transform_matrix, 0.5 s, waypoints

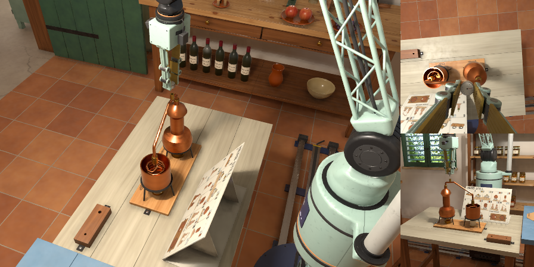R 703 -161 447, 2 0 -100, -23 -97 0, 32. Camera 281 789 1195, 22 -68 -70, -94 -33 3
matrix: 0.974 -0.228 0.022 0.703 -0.228 -0.974 -0.002 -0.161 0.022 -0.003 -1.000 0.447; gripper: 0.032

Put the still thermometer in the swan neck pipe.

matrix: 0.971 -0.238 -0.004 0.700 -0.238 -0.971 0.001 -0.161 -0.004 0.000 -1.000 0.433; gripper: 0.020
